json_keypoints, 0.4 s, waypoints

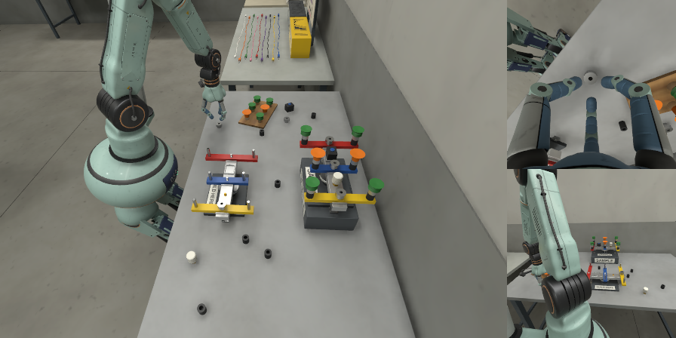R 199 259 64, 1 1 -100, 96 28 1, 35, tips 0 -25 146, 22 13 147, -22 13 147. Base. Camera 451 -675 723, -8 68 -73, 100 8 -3
{"arm": {"points": [198.5, 258.4, 184.0, 173.0, 251.7, 63.8, 225.3, 267.0, 64.2], "thumb": [0.0, -25.2, 146.4], "index": [22.1, 12.6, 146.5], "middle": [-21.8, 12.5, 146.6]}, "base": [0.0, 0.0, 0.000]}

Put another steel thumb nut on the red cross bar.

{"arm": {"points": [198.7, 256.6, 146.7, 174.5, 250.2, 26.5, 223.8, 264.6, 26.8], "thumb": [0.0, -23.2, 145.9], "index": [19.1, 11.1, 145.5], "middle": [-18.8, 11.0, 145.6]}, "base": [0.1, -0.1, 0.000]}
